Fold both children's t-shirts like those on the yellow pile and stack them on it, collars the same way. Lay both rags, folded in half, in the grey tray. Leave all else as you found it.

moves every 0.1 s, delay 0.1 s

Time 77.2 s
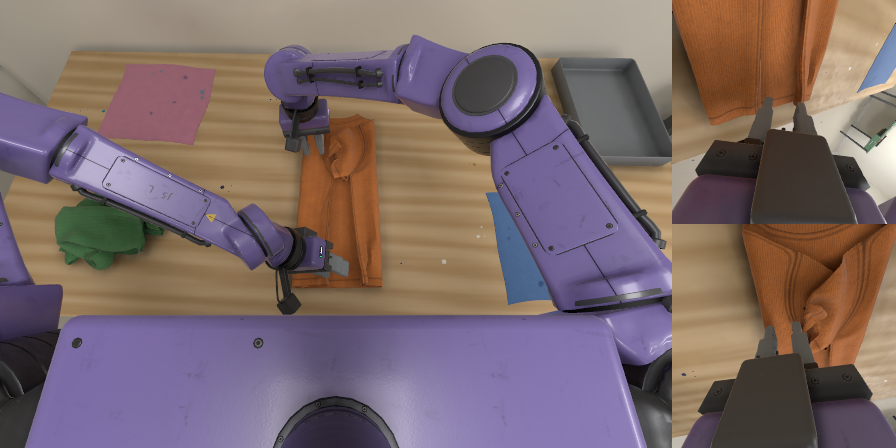C568 R490652356509600501599491508024e547562310 L501650286552586498585448490032e406553301 E500568

R526467482499488506500 L481481501506511516500e537431491
R528470480499488506500 L482482501506510516500
R528474478499488506500 L483485501506511516500
R529479476498486504500 L485487500505514514500
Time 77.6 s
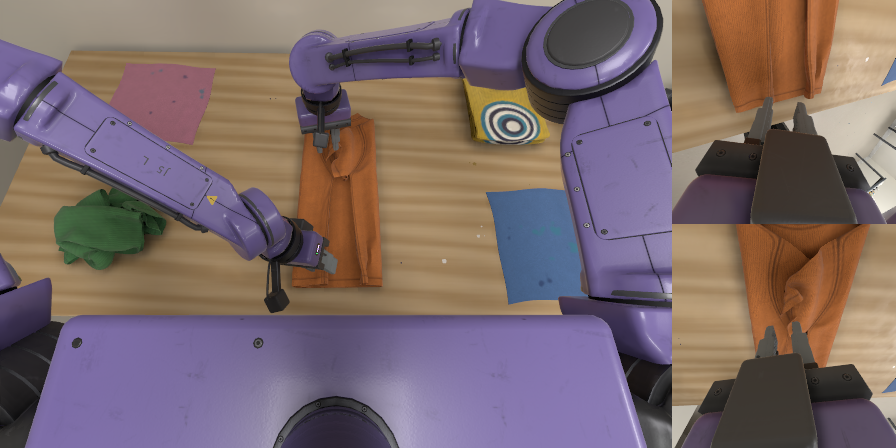C568 R498643351503600501598497520024e558553310 L495644286538592499590463478032e414537300 E500568

R530484473499483502500 L486489500504517512500
R532487468499480500500 L486490499503519510500
R534489464499479500500 L486490499503520509500
R536489459499479499500e545486485 L486491499503521509500
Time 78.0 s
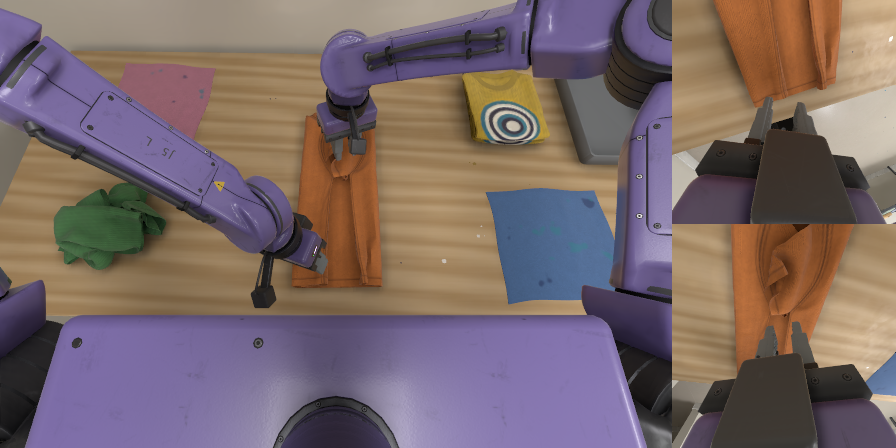C568 R508637341499600501591500541024e576544307 L490640286524597498588477458032e421524294 E500568

R537490456499479499500e546489483 L487492498503521509500
R537491453499479499500e545491481 L488493498503521510500
R535493452499479499500e543492479 L489493499504521510500
R531494451499479499500e539493479 L490494499504521509500
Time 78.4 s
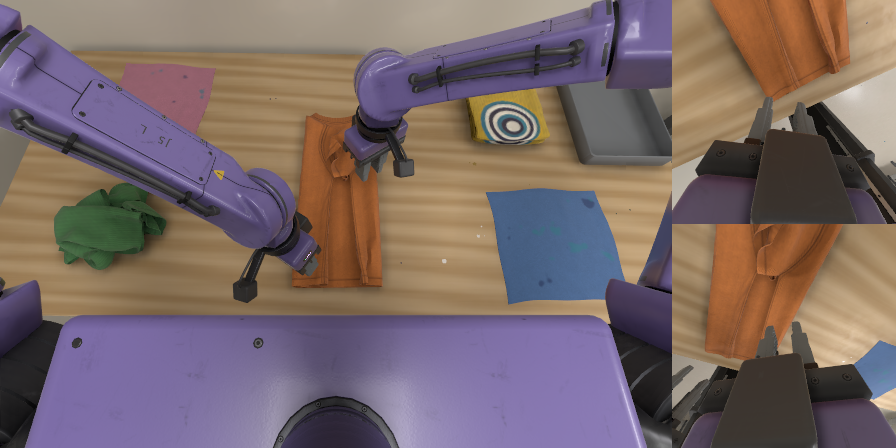C568 R520634327499600500580500561024e591541301 L486638286513599497577488437032e421523292 E500568

R527495452500479499500e534494479 L491495499504521509500
R520496454500479499500e527498483 L493496498503520509500
R514499457499479499500e520499487 L496498498503520509500
R508501461499479499500e513501492 L498499499502521506500
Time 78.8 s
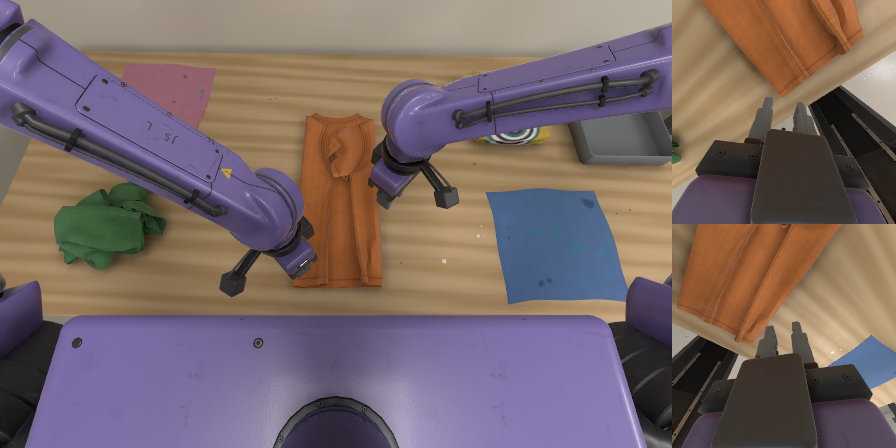C568 R527633312500600501563500577024e600540295 L483636285503600499561497421032e423522292 E500568

R504503463499479499500 L500501499501521503500
R500504465500478500500 L500503499501522501500
R497506466500478500500 L501504498500522500500
R495509467500478500500 L502506498500522500500e500511509
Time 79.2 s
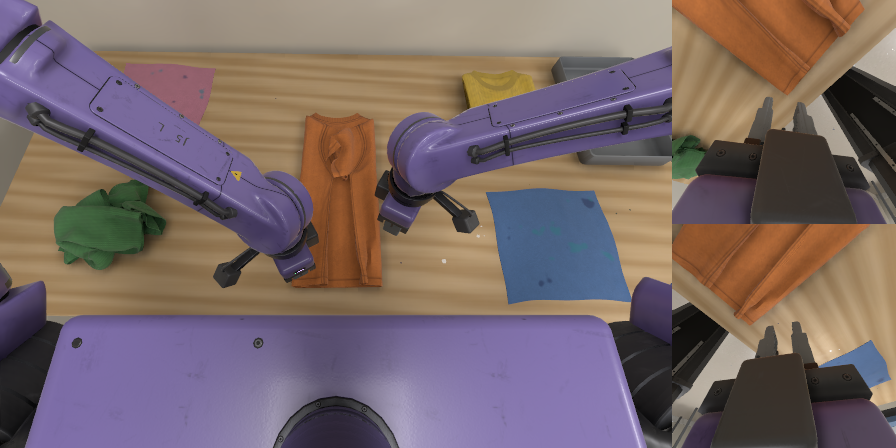C568 R528634300500600500543500590024e602540294 L484637285500600500541500409032e424523294 E500568

R494512468499478500500 L504507498500522500500e501512510
R491514469499478500500 L505509499500522500500e503513510
R487516471499479500500 L506510498500522500500e506513510
R483518472500479500500 L507511498500521500500e508513511
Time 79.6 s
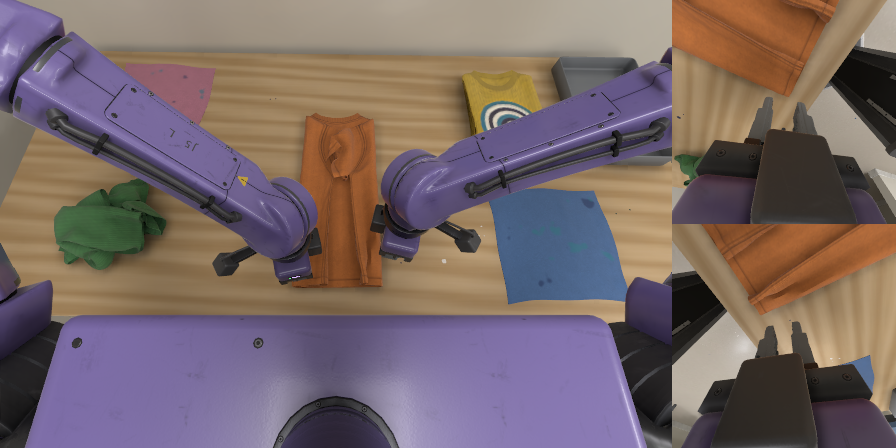C568 R525638290500600500520500598024e598542297 L485640284500600500517500401032e425527297 E500568

R482517474500480500500 L507511498500520500500e509512511
R486513481500485500500 L506508499500514500500e507509508
hold
hold
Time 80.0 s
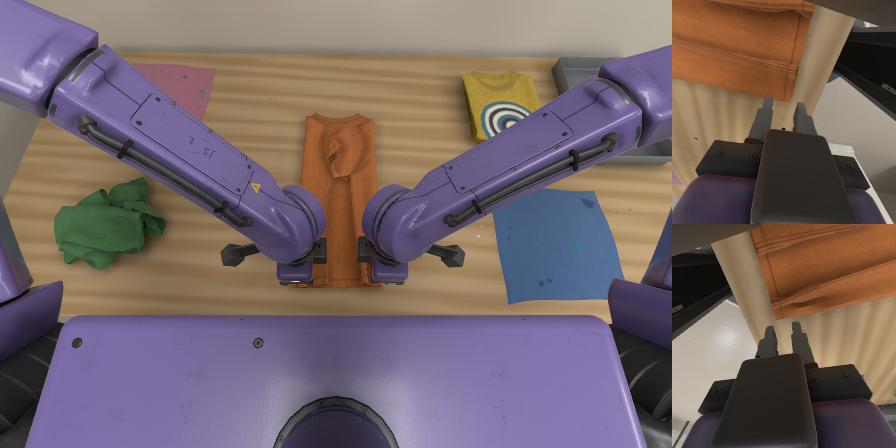C568 R521642284500600500502500600024e591544302 L487643284500600500500500400032e427530300 E500568

hold
hold
R500502500500500500516 L500502500500500500508
R499513501e497512505 L500514500
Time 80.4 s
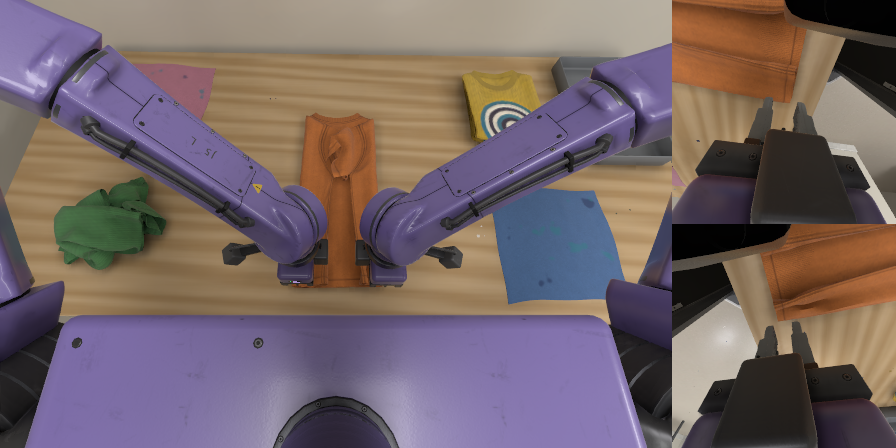C568 R520643283500600500501500600032e590545303 L487643284500600500499500400032e428531300 E500568

R497526502 L501527501
R496535503 L501535501
R496536504 L501536501
R497532503 L501531501e514522513
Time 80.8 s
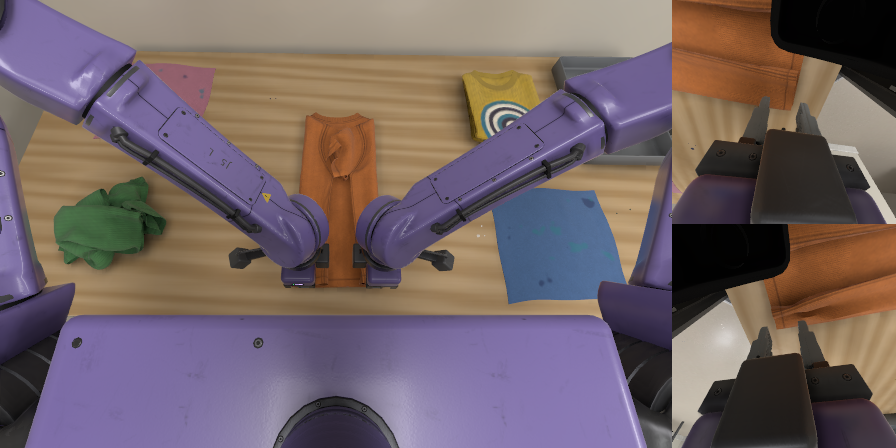C568 R519652284500600500501500600040e586551306 L487652284499600500499500400040e433536304 E500568

R497526501e492522507 L500525500
R499519500 L500519500
R499514500 L500515500
R500511501 L500511500
